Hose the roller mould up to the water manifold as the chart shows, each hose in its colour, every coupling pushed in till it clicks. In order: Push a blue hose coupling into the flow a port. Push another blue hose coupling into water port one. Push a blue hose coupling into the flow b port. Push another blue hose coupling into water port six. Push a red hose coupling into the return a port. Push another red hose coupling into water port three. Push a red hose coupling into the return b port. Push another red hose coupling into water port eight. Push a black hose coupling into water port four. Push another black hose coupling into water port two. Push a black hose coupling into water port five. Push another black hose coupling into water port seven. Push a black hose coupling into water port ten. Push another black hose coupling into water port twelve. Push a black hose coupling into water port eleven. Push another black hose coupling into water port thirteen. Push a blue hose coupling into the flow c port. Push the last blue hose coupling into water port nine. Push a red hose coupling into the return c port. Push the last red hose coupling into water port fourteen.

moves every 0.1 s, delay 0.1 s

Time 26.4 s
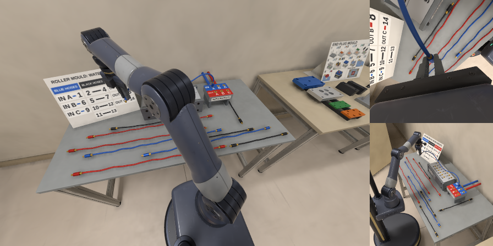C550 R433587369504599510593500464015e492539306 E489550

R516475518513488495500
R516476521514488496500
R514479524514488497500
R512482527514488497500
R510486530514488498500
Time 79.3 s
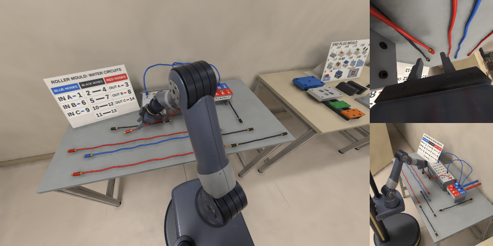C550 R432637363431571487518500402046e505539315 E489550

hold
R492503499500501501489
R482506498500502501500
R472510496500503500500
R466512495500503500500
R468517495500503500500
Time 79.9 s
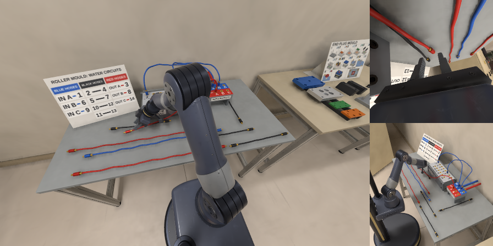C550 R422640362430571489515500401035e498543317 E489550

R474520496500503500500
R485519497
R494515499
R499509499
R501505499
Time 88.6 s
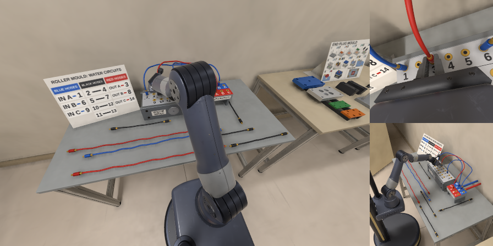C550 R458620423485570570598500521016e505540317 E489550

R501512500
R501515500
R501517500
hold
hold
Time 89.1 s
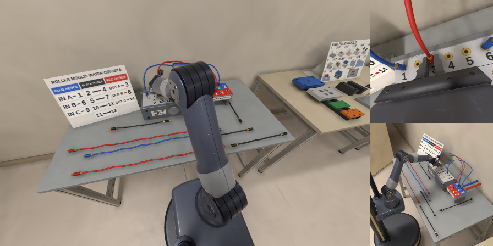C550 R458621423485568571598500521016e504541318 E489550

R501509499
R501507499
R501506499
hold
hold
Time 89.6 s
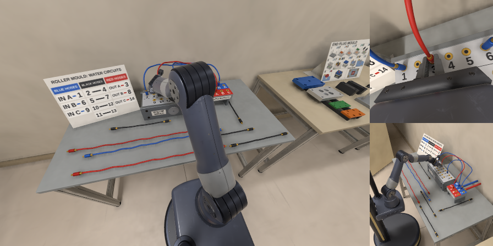C550 R458621423485569571598500521016e504540317 E489550

R501503499
R501501499498500500510
R502500499
hold
hold
hold
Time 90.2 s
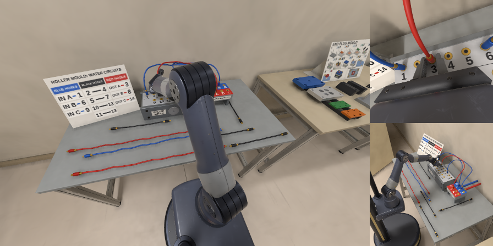C550 R459621423485570570598500521026e505540317 E489550

hold
R502493490
R504485480
R507476472499499500500
R509473468497497499500
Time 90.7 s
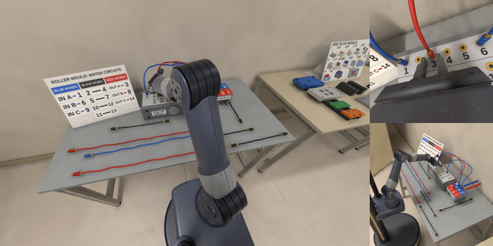C550 R460616416484571569598500522026e508535310 E489550

R508474471493493497500
R506478477489489496521
R505480481487487496500
R504480482487487496500
R504481482487487495500
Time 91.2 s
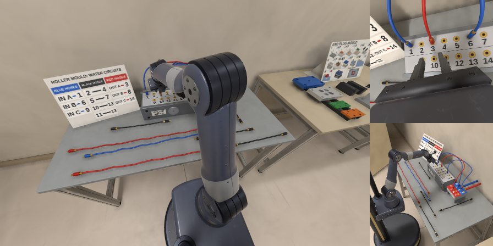C550 R463604403478583551592500540045e514530302 E489550

R506482482487486494500
R509484480488486493500
R512487479489487493500
R515492479489487493500
R517498480489487492500
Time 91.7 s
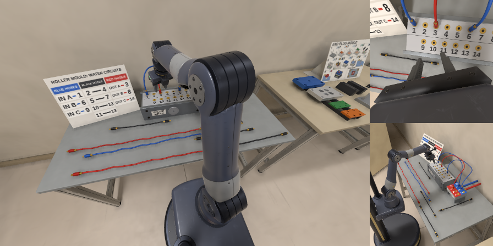C550 R468596392479594527579500562047e517529301 E489550

R518503481489487491500
R520506483490487490500
R520509485491487490500
R520510485491487490500
R520512486492487490500
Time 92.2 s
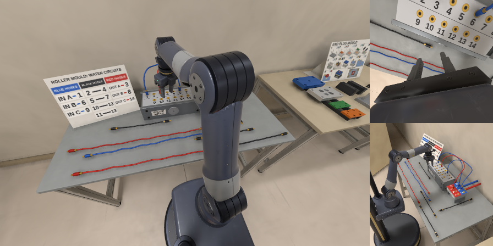C550 R478600383493600506561500579047e517530304 E489550

R520513487492488489500
R519514487493488488500
R519514488494487488500
R519513488494487489500
R520514487494487488500
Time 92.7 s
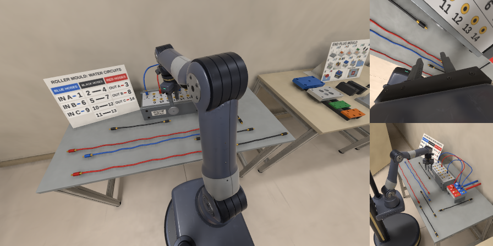C550 R488608377514599494540500592047e515531306 E489550

R519514488495487487500
R519514488496487487500
R519515488497487487500
R519515488498487487500
R518516489498487487500
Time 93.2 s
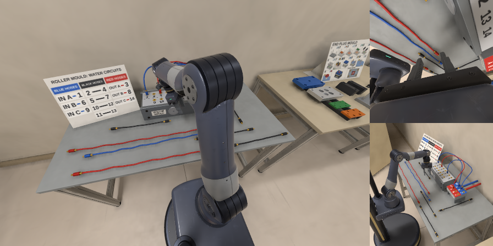C550 R498616371539592494517500599047e513531305 E489550

R517517489498487487500
R516518490499487487500
R515519490500487487500
R514520491501487487500
R513520492501487488500
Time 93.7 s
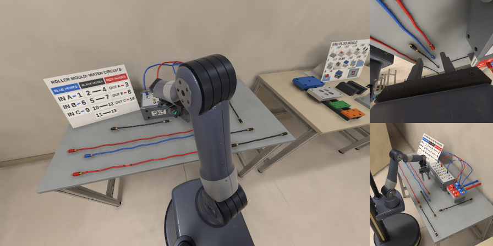C550 R507627365561579505492500600047e509532304 E489550

R511520493501489490500
R509520494501492492500
R506516496501495495500
R504511497
R502506498
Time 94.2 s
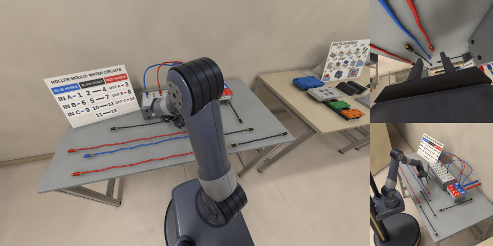C550 R511636363569571515479500598047e505534306 E489550

hold
R501500500
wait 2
R509503501500500500484
R518506503
R527510506
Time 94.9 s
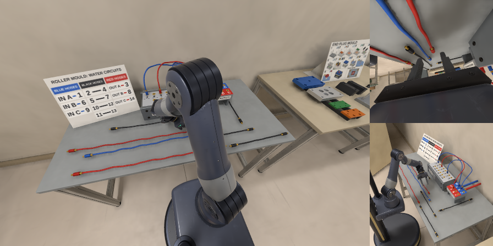C550 R513638363569571515479500598038e506534308 E489550

R532514507
R530519507
R523521505
R515519503
R508515501
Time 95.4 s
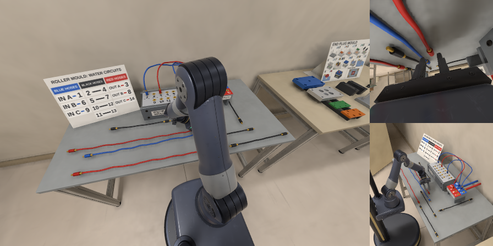C550 R527647367569571514479500598031e509537315 E489550

R503510500
R501505500
hold
R500501499
R500501499500500500470
hold
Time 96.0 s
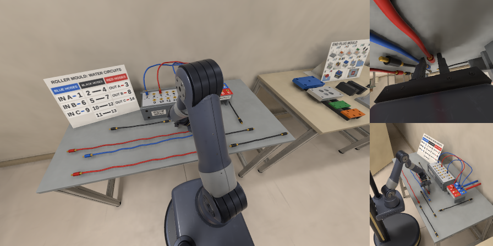C550 R528651367569571515479500598030e508539317 E489550

hold
hold
hold
hold
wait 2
R501490499500501501500
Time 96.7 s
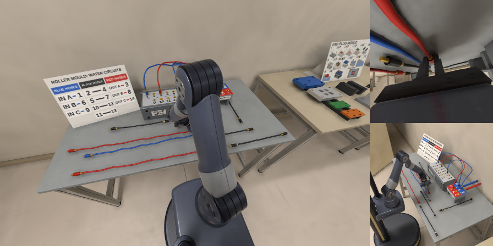C550 R528651367569570515479500598016e508539317 E489550

R501478499500503503500
R502470500499506506500
R502470500498510510500
R503470501499512512500
R504471502499513513500
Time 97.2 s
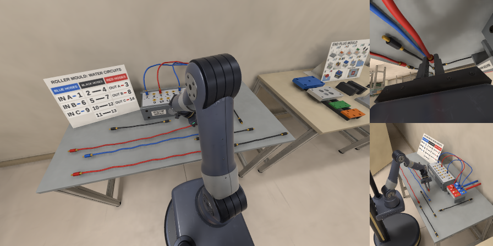C550 R529637367560580505492500600015e516532308 E489550

R506472504500514513500
R508474505500513513500
R510475506501513513500
R512476508502514513500
R514477509503514513500
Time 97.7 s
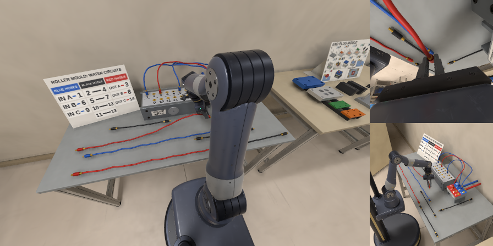C550 R533623371538592493518500598015e525528302 E489550

R516478510503513513500
R517481511504513513500
R518483513505513513500
R519485513505513512500
R520486514506513512500
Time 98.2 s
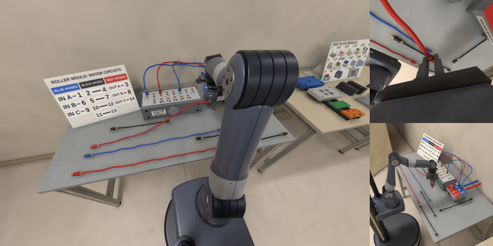C550 R542612377512599494542500591015e533527301 E489550

R521487514507513511500
R521488514507513511500
R521488515507514511500
R521488515508514511500
R520489515509513510500
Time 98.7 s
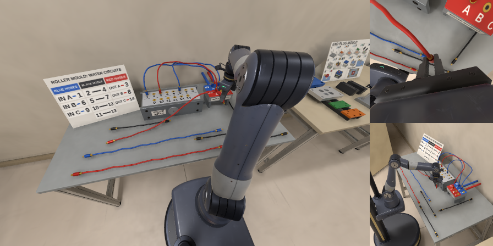C550 R553606386491599507563500577015e540528301 E489550

R520489515510513510500
R519489518510513509500
R518490519510514509500
R516492521511514508500
R514492522511513508500
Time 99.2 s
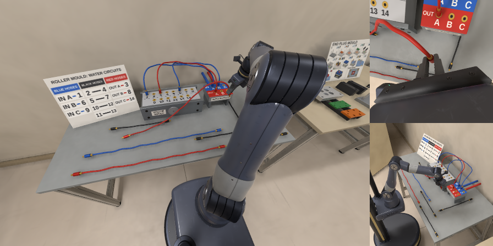C550 R563600396479593529581500559015e545529302 E489550

R511494524511513507500
R508497526512513507500
R504499527513513506500
R501501526513514505500
R497503527513514505500
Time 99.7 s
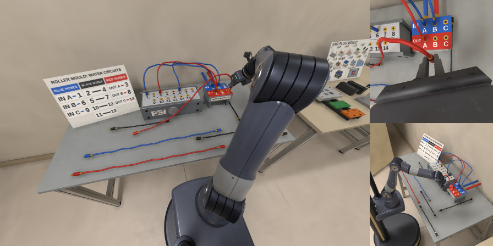C550 R567599410478581554593500537015e547530303 E489550

R495506528513513504500
R492513533511510503500
R491520536508507502500
R493525529504504501500
R495527517502502500500
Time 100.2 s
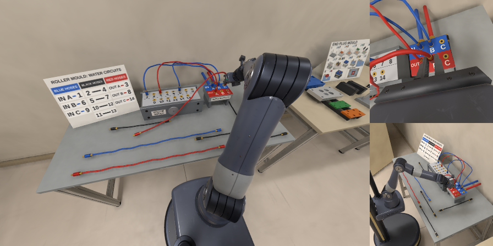C550 R563608427485571569598501521015e547534312 E489550

R497521506
R499513501
R500506500
R500502499
hold
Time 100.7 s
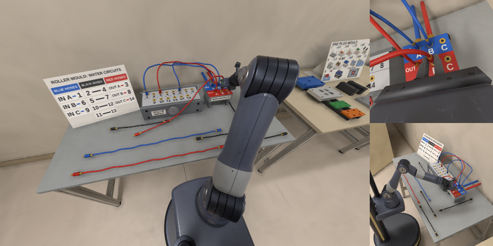C550 R563615429485570570598500521015e548536316 E489550

R500499499
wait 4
R499499499
hold
hold
hold
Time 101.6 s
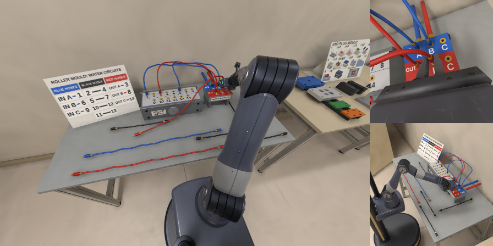C550 R562615429485570570598500521015e548536316 E489550

R499503499
R499506499
R499507499
R500506499
R500505499
R500505500
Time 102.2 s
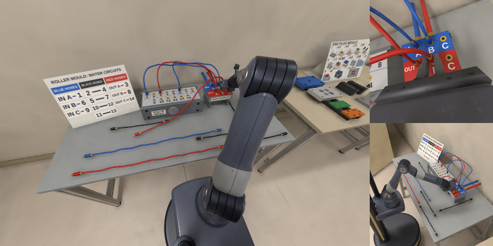C550 R562618429485570570598500521015e548537317 E489550

R500505499
R499507499
hold
R499505500
hold
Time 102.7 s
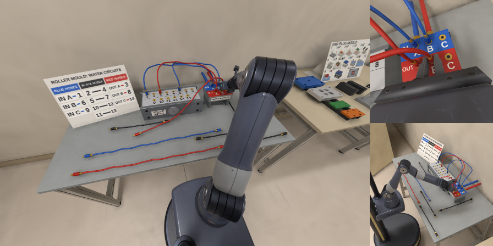C550 R562619429486570570598500521015e548537318 E489550

hold
R499507500
R499512500
R499515500
R498516500
R498513500
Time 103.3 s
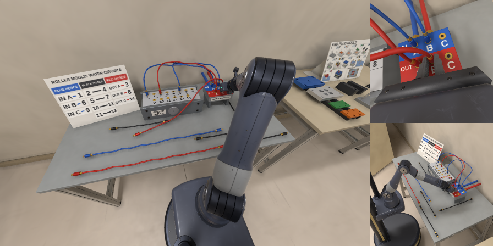C550 R563621429485568571598499520016e548538319 E489550

hold
R498509499
R498507499
R498506499
hold
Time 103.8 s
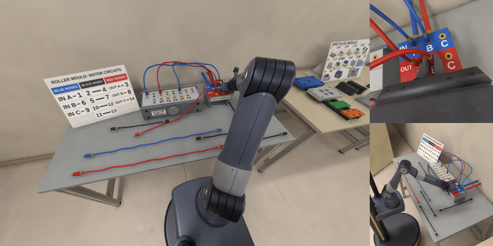C550 R562621429486569571598499520015e548538318 E489550

hold
hold
R499503499
R500501499498499500510
R500500499
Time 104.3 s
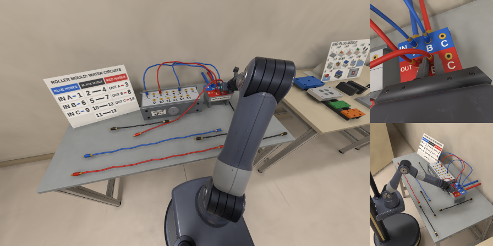C550 R562621429485570570598500521017e548538318 E489550

hold
hold
hold
hold
R502493490
R504486480
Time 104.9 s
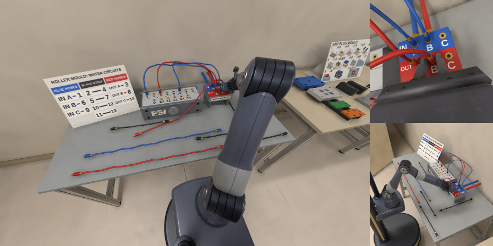C550 R563621428485570570598500521025e548537317 E489550

R506477471499501500500
R507471466497502500500
R508466464493506499500
R506464464489509498521
R501463463486511498500
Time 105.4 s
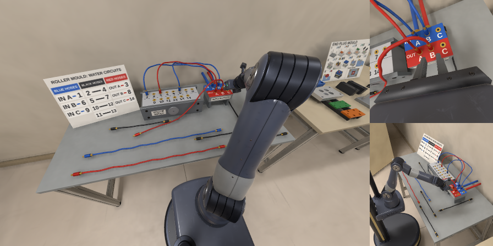C550 R566606412490575565599500515025e544528299 E489550

R494466463485511499500
R480475465485511499500
R465486469485512500500
R455497475485512501500
R451504481485512501500
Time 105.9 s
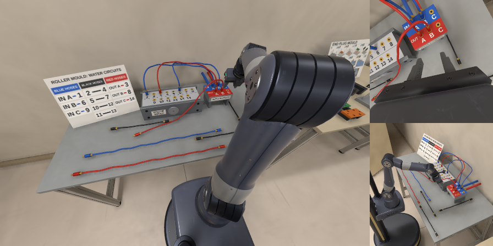C550 R556594394502590544600500494046e536523287 E489550

R449509484485511502500
R449511485486511503500
R448512485486512503500
R449511485486511504500
R449511485485511505500
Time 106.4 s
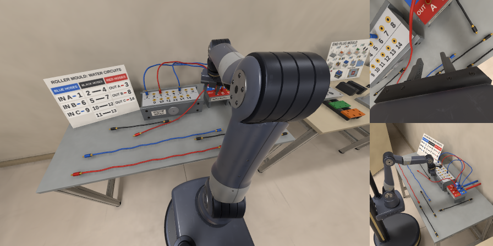C550 R528599385505598518596500472046e530525293 E489550

R449511485486511506500
R448511485486511506500
R449511484487511507500
R449511485487512507500
R449511485487512508500
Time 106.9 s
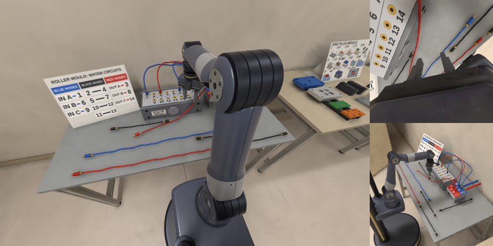C550 R501605377496600493588500453046e523528302 E489550

R449511485488511509500
R450510485488511509500
R448511484488512510500
R449511484489512510500
R450510485490511511500
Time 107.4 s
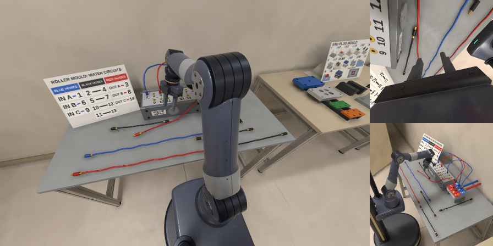C550 R473611368478594473576499435046e516532309 E489550

R450511485490511511500
R450514485490512512500
R451517485491512512500
R454522486491512513500
R459527488492511512500
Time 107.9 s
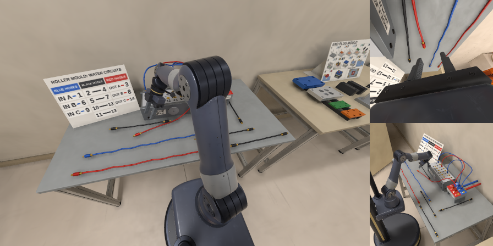C550 R446618360454581464561500421046e509537313 E489550

R470529492494509510500
R482528495497507507500
R492520497499504504500
R496512498
R499506499500500501500
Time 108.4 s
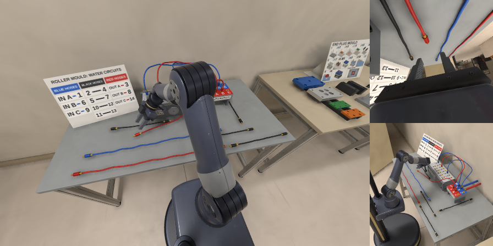C550 R434631357439571464551500414046e504541318 E489550

R500502499
hold
hold
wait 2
R502499500
hold
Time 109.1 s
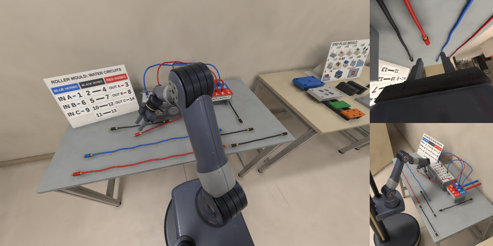C550 R434633357439571464551500414046e504542318 E489550

hold
hold
R496509498500501500484
R491519496500502500500
R489528495500503500500
R489532495500503500500
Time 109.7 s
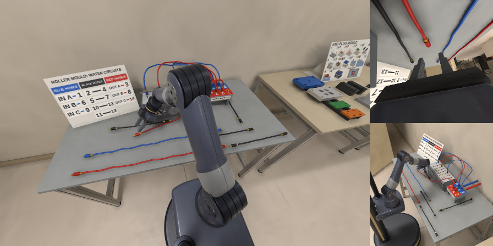C550 R432638356438571465549500413031e501544320 E489550

R492528496
R496520498
R499512499
R500506499
hold
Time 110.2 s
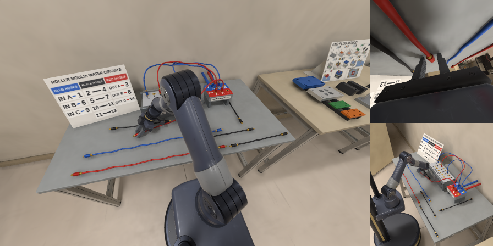C550 R428650355438571466547500412030e497549324 E489550

hold
R501501499500500500470
hold
hold
hold
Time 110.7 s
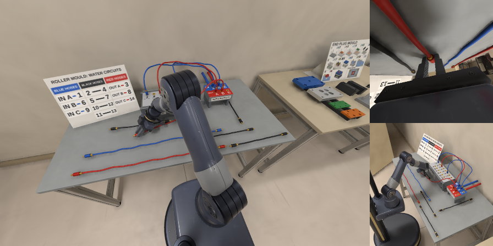C550 R428650355437571467547500412016e497549324 E489550

hold
hold
R501489498500499499500
R501476498501498498500
R501462500503496495500
R501454500505493492500
